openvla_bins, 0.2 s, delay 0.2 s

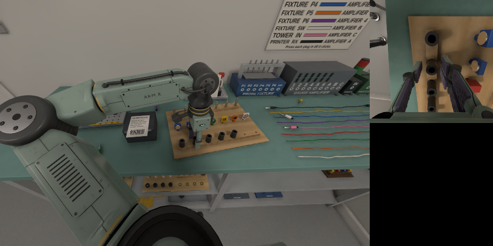R 43 63 517, 0 71 70, -21 -69 69, 38. Base. Camera 452, 0 -71 -70

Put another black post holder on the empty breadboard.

128 128 128 128 127 127 1 128 128 128
